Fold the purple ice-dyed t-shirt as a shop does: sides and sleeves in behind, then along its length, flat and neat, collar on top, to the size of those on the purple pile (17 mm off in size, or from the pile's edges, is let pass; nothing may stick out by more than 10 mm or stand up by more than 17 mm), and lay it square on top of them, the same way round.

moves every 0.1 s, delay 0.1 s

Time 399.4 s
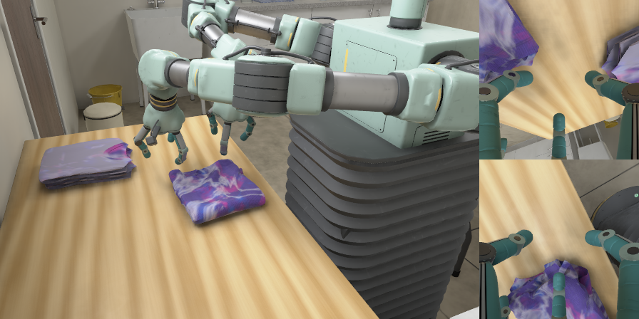C529 R491608476488595529577527442075t500454647i539523647m461523647e474535521 L452608460488595529407500463074t500545647i539477647m460477647e510546394

R507471486487500495500 L507471486487500495500
R508474483486500495500 L508474482486500495500
R506483487490500496500 L507483486490500496500
R503491492
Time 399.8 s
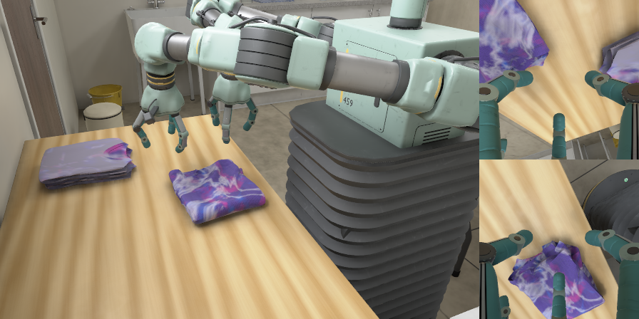C529 R493599471494599514578514439075t500454647i539523647m461523647e476532528 L454599455494599514407500463074t500545647i539477647m460477647e511536400

hold
hold
L502498499
R502499500
hold
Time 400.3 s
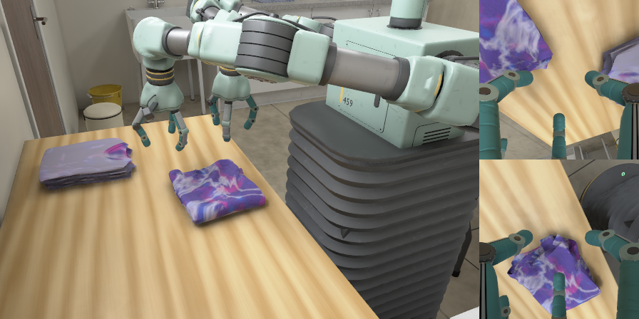C529 R493598470495599512578511439075t500454647i539523647m461523647e476533529 L455598454495599512407500463074t500545647i539477647m460477647e512534402

R502499500
R502500500
L502498499
hold
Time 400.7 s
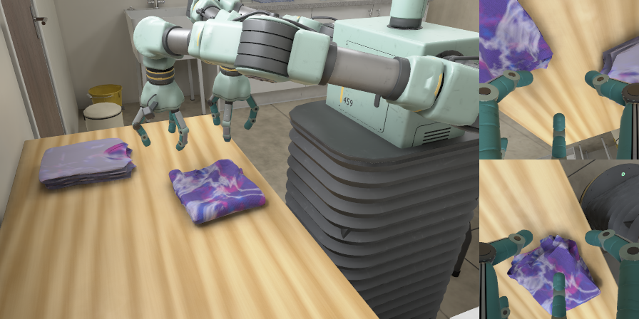C529 R493598470495599512578511439075t500454647i539523647m461523647e476533529 L455598454495599512407500463074t500545647i539477647m460477647e512534402

hold
hold
R502500492498500499500t500504500i496498500m504498500 L503499497499500500500t500496500i497502500m504502500
R503502485497500499500t500505500i496497500m504497500 L504500494498500500500t500495500i496503500
R503505479496500498500t500505500i496497500m504497500e495505487 L504501492498500499500t500495500i496503500m504503500
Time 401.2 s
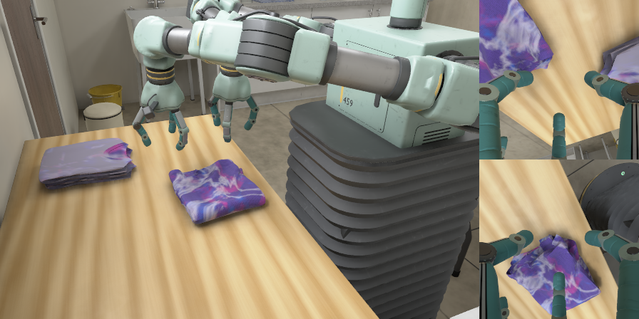C529 R494598469496599511578510438071t500456647i537522647m462522647e476533529 L455598454495599511407500463071t500543647i538478647m462478647e512534402

R503508479496500499500t500503499i496497499m504498499 L504501491498500499500m503502500
R503512480496500499500t500510498i487493497m513493497 L504502491498500499500t500491498i488507497m512507497
R503515481496500499500t500504499i495497499m505497499 L504503492t500497499i496502499m504502499
R503517482496500499500t500499501i502501501m498501501 L504504492498500500500t500501500i501499500m499499500
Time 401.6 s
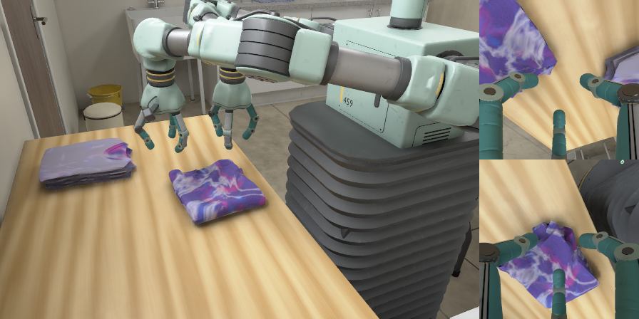C529 R494602462497600506578506438053t500464646i529517645m471517645e474535524 L456599451497600509407500463054t500536646i530483646m470483646e512533400

R502517484496500499500 L503505492498500499500
R502517486497500499500t500497501 L503505492497500499500m497498501
R502516487497499499500 L503506492
R503515489 L504506493498500500500
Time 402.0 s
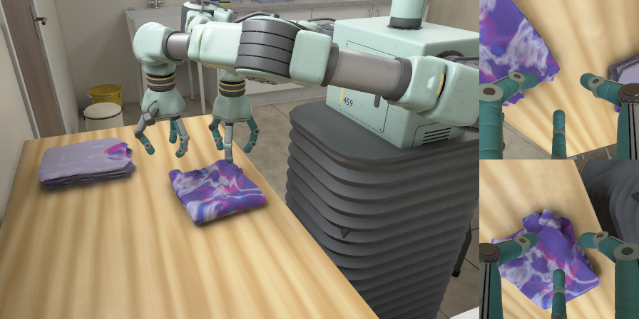C529 R495609456499600502578502438061t500461647i533519647m467519647e472541520 L457601448498600506407500463061t500539646i533481646m466481646e512534399

R503512492498500499500 L504507493
R502509494 L504507493498500499500
R501506496 L503508493
R502505498 L503508494498500499500
